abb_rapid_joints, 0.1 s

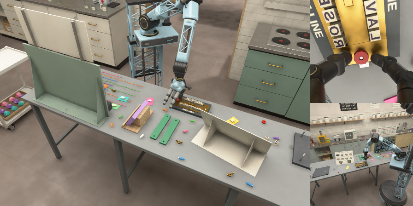R joints -29 52 -34 109 50 33 22, 683 28 47, 1 -2 -100, 51 -86 2, 32, tips 0 -29 175, 30 125 157, 0 27 178, -30 125 156. Torso joints 632. Base. Camera 1905 -542 1192, -71 23 -66, 31 95 -1
MoveAbsJ [-29.1,52.4,-33.7,109.3,50.4,33.5,21.6], vmax, fine, tool0;
g_MoveTo 32.4;
Set_thumb [0.0,-28.8,175.5];
Set_index [30.3,125.0,156.6];
Set_middle [0.0,26.9,177.6];
Set_ring [-30.3,125.1,156.4];
Set_torso [632.3];
Set_base [0.0,0.0,0.0];

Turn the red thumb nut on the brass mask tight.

MoveAbsJ [-29.0,52.3,-33.6,109.6,50.5,33.3,21.3], vmax, fine, tool0;
g_MoveTo 33.0;
Set_thumb [0.0,-28.5,175.4];
Set_index [30.3,124.9,156.7];
Set_middle [0.0,26.9,177.1];
Set_ring [-30.3,125.5,156.1];
